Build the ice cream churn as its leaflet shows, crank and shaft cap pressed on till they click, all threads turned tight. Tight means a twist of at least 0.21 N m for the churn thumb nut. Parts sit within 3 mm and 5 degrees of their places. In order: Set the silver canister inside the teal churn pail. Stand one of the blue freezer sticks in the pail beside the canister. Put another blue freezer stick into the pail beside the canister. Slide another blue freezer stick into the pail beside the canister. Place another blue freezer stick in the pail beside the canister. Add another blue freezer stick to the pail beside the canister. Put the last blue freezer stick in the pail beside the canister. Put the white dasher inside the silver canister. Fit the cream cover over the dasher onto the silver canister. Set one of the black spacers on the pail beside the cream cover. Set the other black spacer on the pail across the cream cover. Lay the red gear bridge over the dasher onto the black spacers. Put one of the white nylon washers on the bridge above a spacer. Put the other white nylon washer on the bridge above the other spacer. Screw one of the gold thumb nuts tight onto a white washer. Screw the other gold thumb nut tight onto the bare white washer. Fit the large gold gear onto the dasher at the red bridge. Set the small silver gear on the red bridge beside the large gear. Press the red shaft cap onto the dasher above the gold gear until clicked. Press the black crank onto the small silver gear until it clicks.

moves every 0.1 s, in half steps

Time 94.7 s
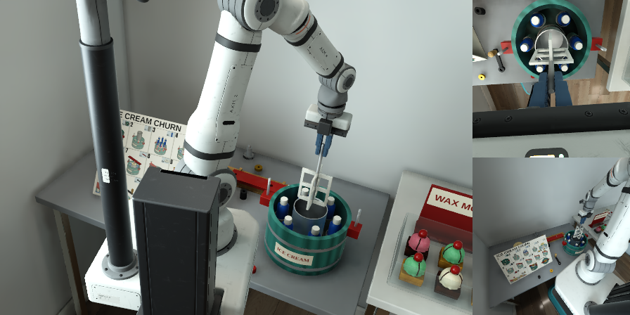C537 R569691515500600500592500461009e510574470

hold
R502500501
hold
hold
hold
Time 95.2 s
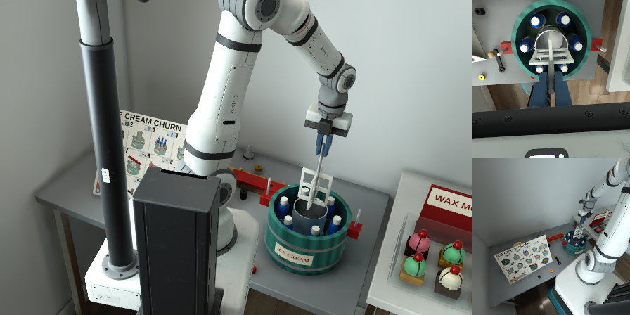C537 R569691515500600500592500461009e511575471

R500514500
R500530500
R500536500
R500536500
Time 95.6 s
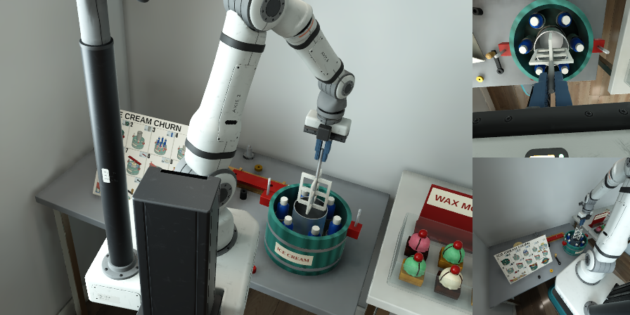C537 R569696515500600500592500461009e514575473

R498548499
R498564499
R500574500
R500576500
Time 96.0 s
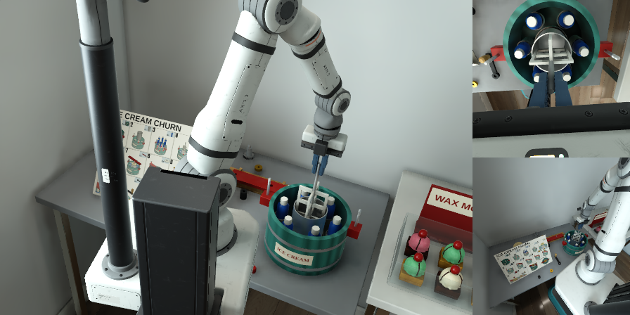C537 R569709515500600500592500461009e522579479

R500578500
R500576500
R498566499
R498552499
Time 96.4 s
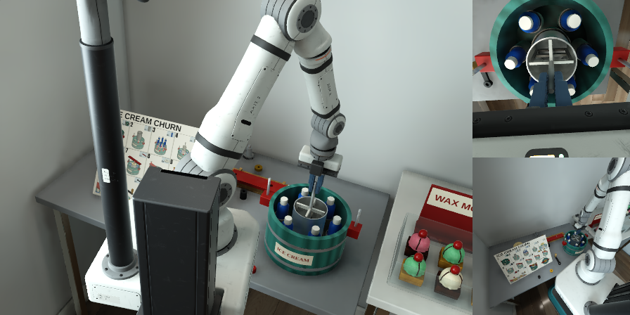C537 R569725515500600500592500461009e533586487

R498536499
R500524500
R500512500
hold
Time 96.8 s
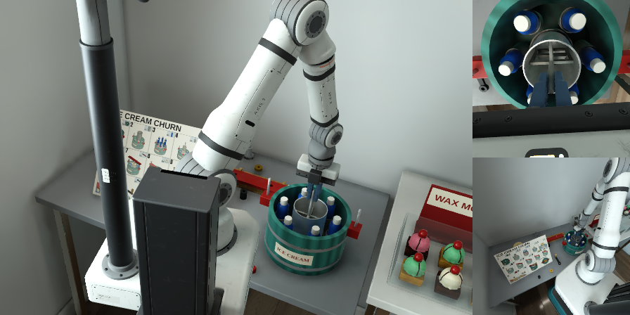C537 R569731515500600500592500461009e537589490

hold
hold
R500500500500500500513
hold
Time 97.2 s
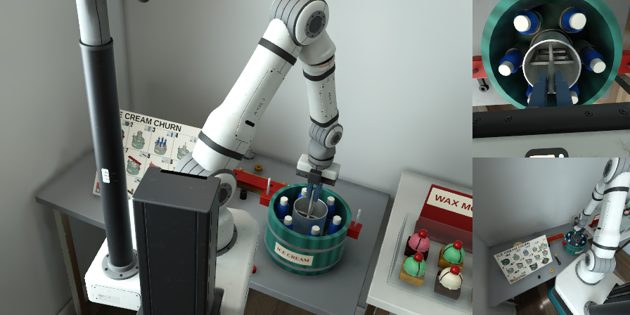C537 R569731515500600501592500461015e537589490

hold
hold
hold
hold
R500470500
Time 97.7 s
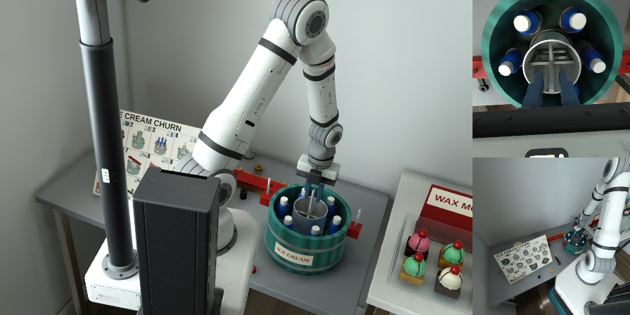C537 R569731515500600500592500461022e537589490

R499440502500500500530
R490418510
R477416525
R456448552
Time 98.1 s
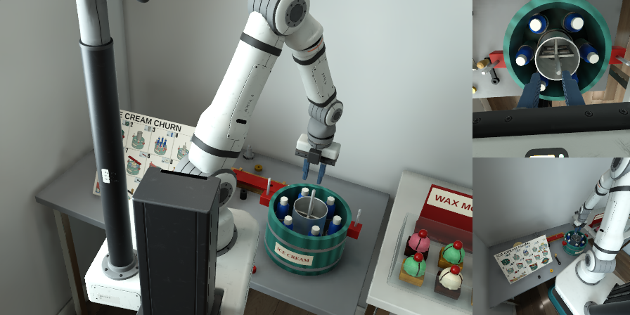C537 R565714519501600501592500461036e525581483

R436488572
R429514582
R428520584500498500500
R427522583
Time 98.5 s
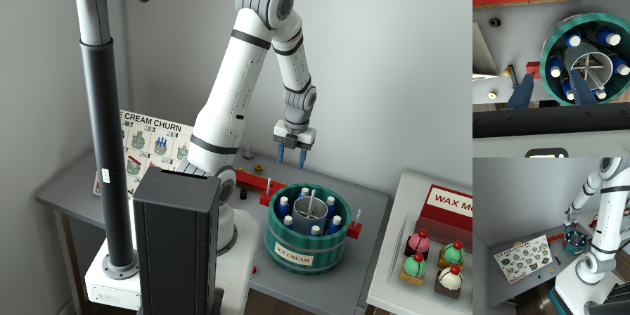C537 R550716536501600500592499462052e519582491

R427522583
R427524583
R428522584
R428522584502498501500
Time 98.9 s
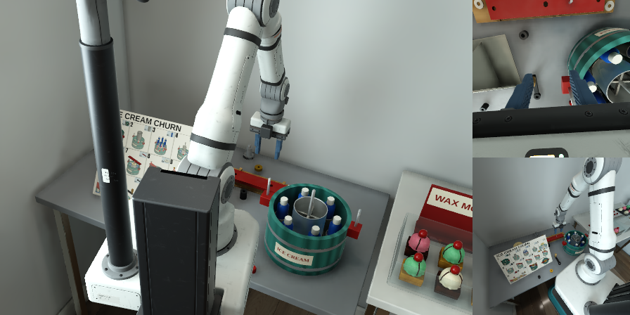C537 R534721553501600500592499462052e514586503

R427524583
R427524583
R428522584
R428522584
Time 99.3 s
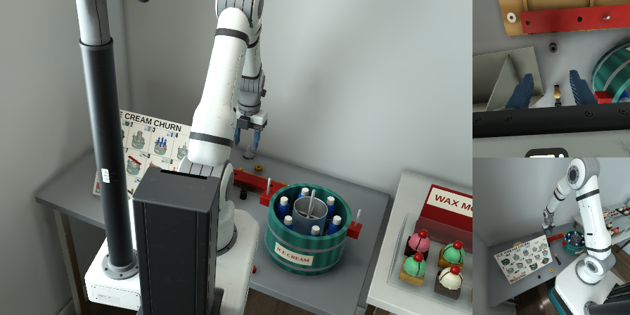C537 R519725571501600500593499462052e507592515

R428522581
R427522583502498501500
R427522583
R429522582
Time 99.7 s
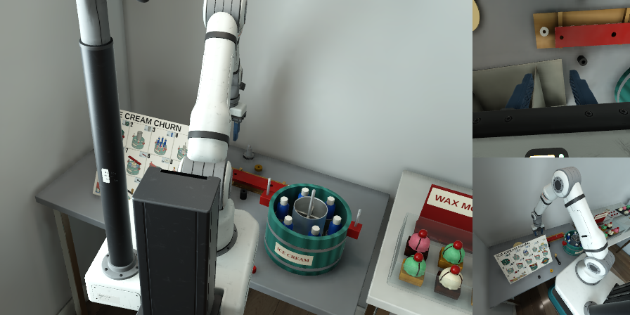C537 R503730589501600500593500463052e499600527

R429520582
R429520582
R428522581500498500500
R428522581
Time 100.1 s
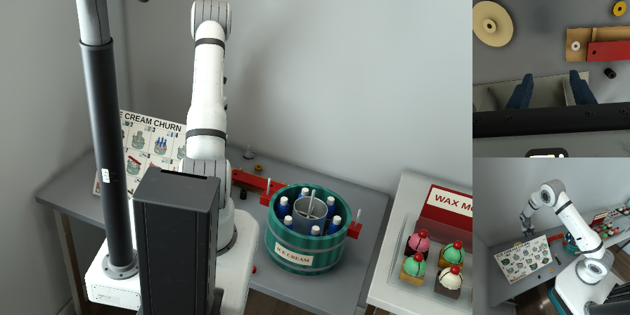C537 R487735607501600500593499464052e491612537

R429520582
R429522582
R429528579502498501500
R434544576
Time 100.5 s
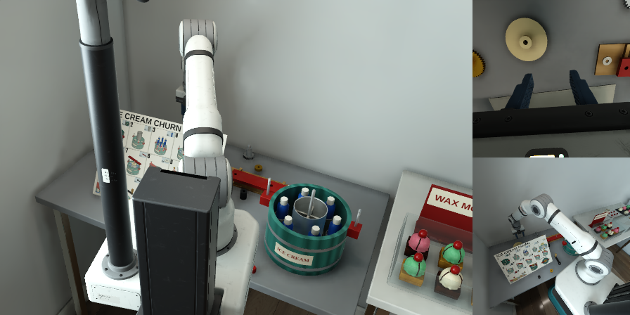C537 R472740624501600500594499465052e482628546

R443560567
R455578551
R469588535
R484580518
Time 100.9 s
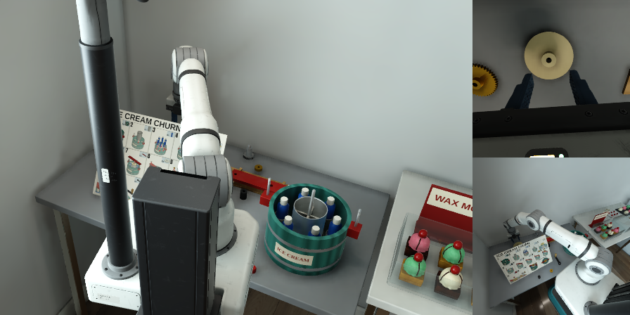C537 R463757634501600500594499465052e477650554

R494560508
R499530502
R501510498
hold
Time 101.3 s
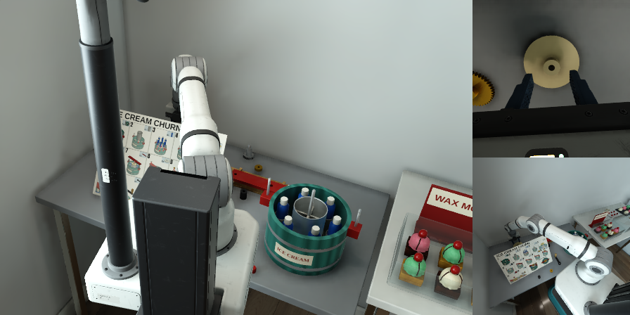C537 R463763634500600500594500465052e476658555

hold
R500518500
R500536500
R501544498
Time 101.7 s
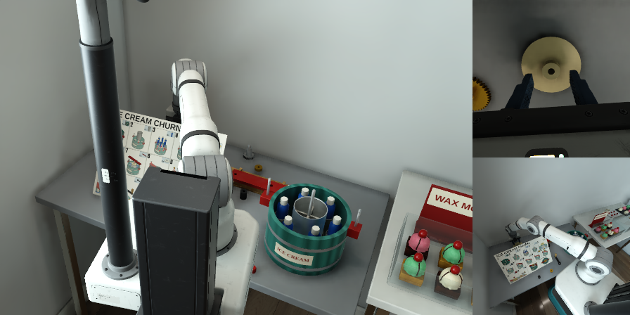C537 R463768634500600500594500465052e476661555

R500540500
R500536500
R500532500
R500518500
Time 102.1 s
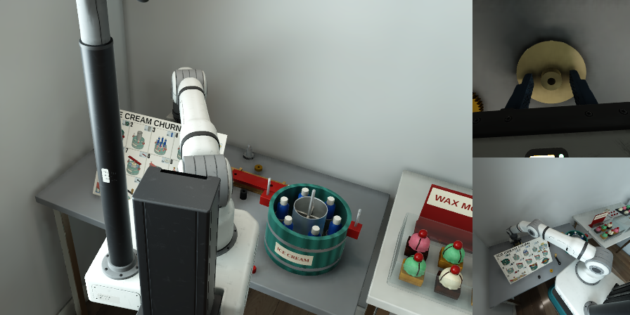C537 R463776634500600500594500465052e476668556

R501506498
hold
R500498500500500500470
hold
hold
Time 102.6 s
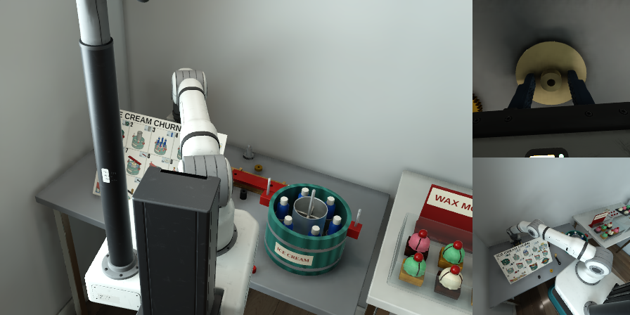C537 R463776634500600500594500465043e476669556

hold
hold
hold
hold
hold
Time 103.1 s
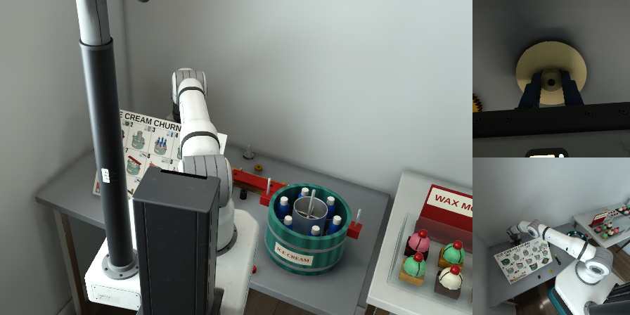C537 R463776634500600500594500465029e476669556

R500472500
R500440500
R500410500
R501398498
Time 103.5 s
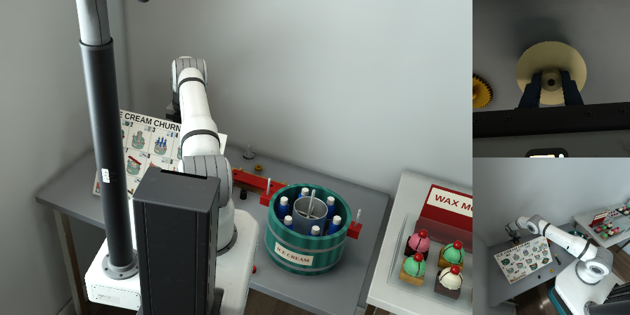C537 R463762634500600501594500465029e476659555

R501390498
R505390494
R513392485
R525396476
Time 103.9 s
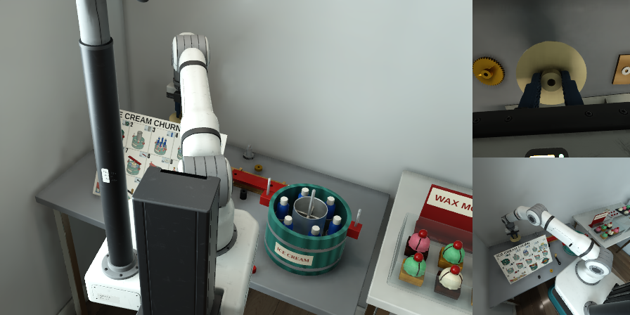C537 R465739632500600501594500465029e478640551

R539408461
R552422446
R565442436
R572458429
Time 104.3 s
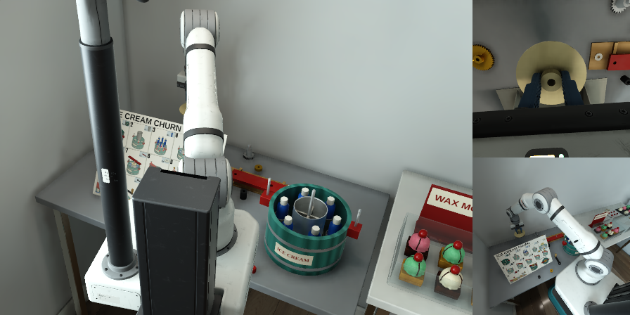C537 R477724620500600501594500465029e484620542

R576472424499502502500
R577480423
R577484423
R577484423
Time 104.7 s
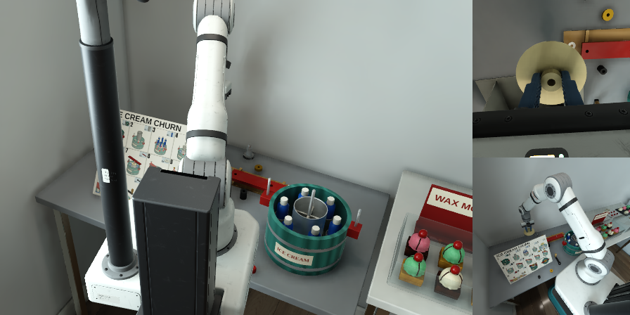C537 R494720604499600501593501464029e492605532

R577484423
R577484423498502499500
R579486424
R579486424
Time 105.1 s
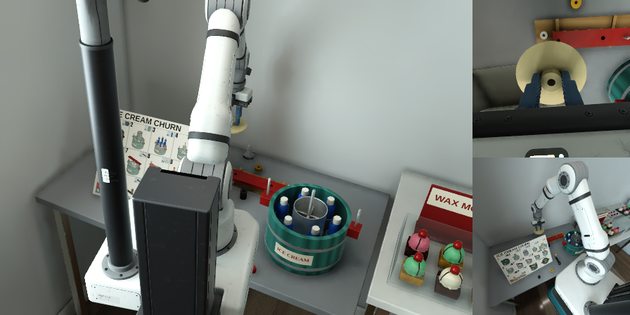C537 R511717588499600501593501463029e501596521

R577484423
R577484423
R577486423
R577486423500502497500
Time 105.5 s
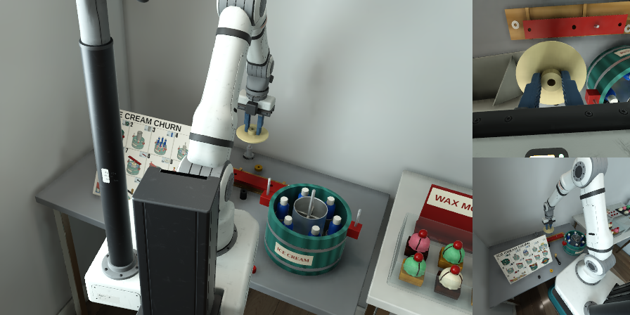C537 R527714571499600501593501463029e508589510

R577484423
R577484423
R579486424
R577486425500502500500
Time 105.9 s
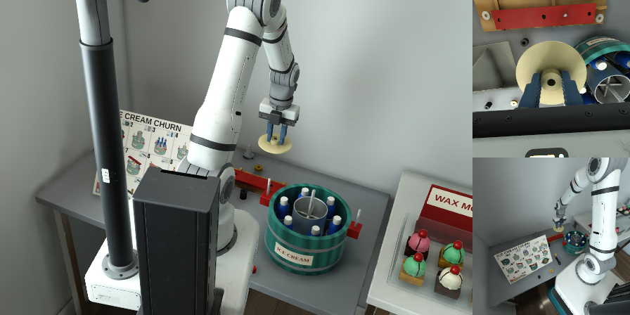C537 R544711554500600501593500462029e514584500

R576484424
R577484423
R579484424
R579488424
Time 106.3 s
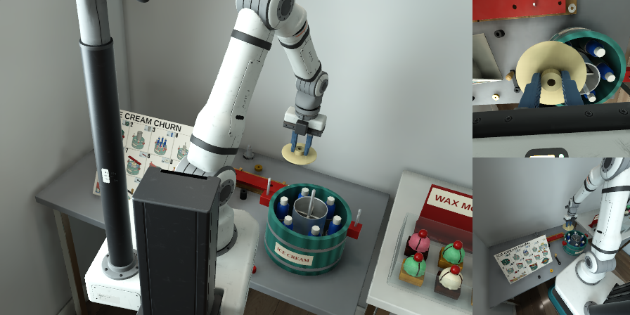C537 R561708538500600501592501462029e519581490

R575498426498502499500
R567510433
R545524459
R522530484
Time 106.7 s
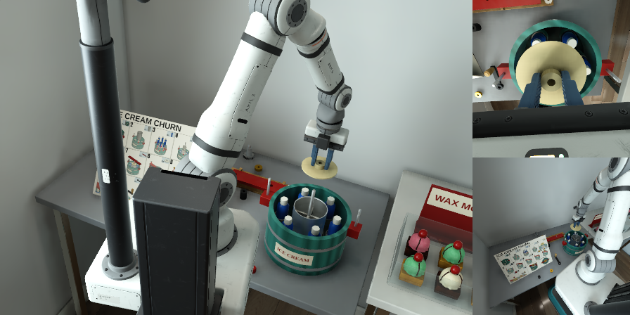C537 R573711526500600501592500461029e526582485

R505526496
R501516498
R501508498
R501504498
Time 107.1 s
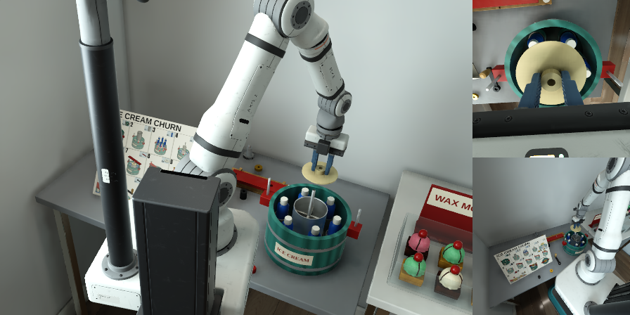C537 R573714526500600500592500461029e528584487

hold
hold
hold
R493504482
R485510464
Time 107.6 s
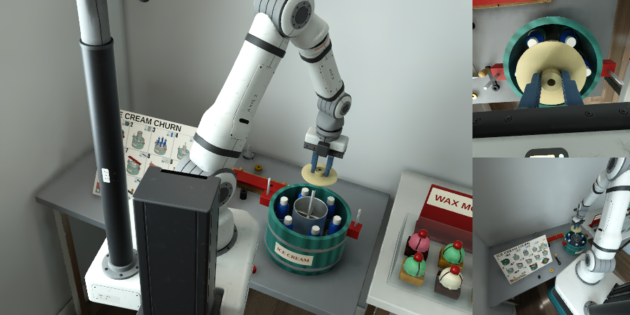C537 R572715523500600500592500461029e528583487

R479512455
R479512457
R485514469
R493514482
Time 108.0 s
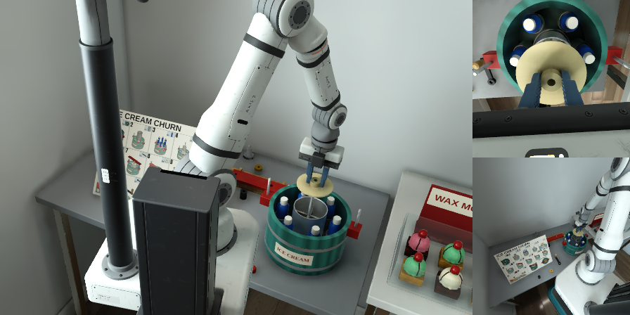C537 R569718515500600501592500461029e527582484

R498516493
R500516497
R500510500
hold
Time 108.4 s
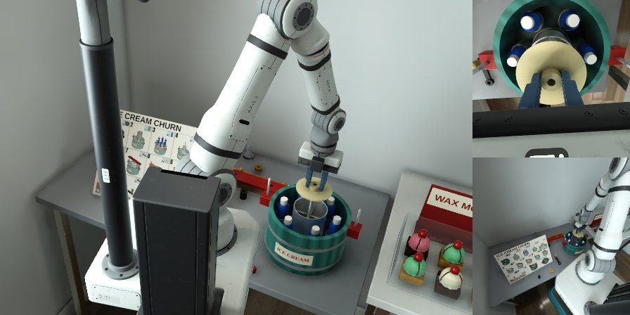C537 R569721515500600500592500461029e529583485

hold
R500520500
R501542498
R501554498
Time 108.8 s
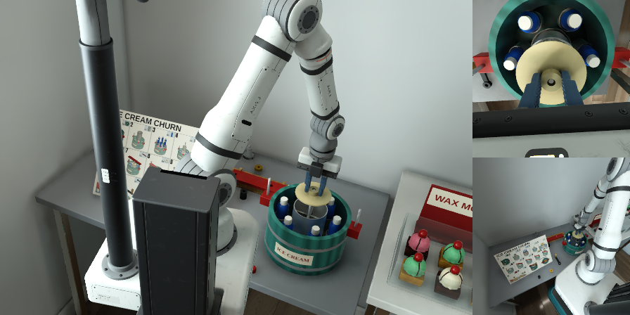C537 R569727515500600500592500461029e533585487

R500552500
R498544499
R500534500
R500526500
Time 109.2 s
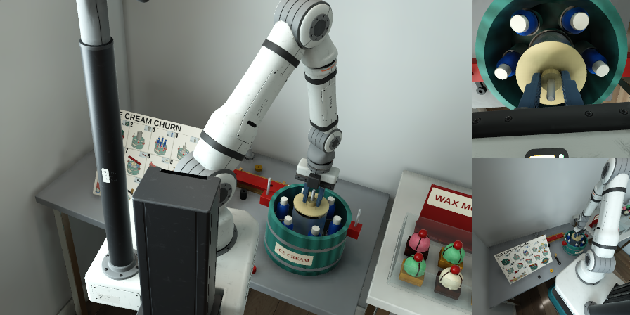C537 R569736515500600500592500461029e539591492

R500520500
R500512500
hold
hold
R500500500500500500514
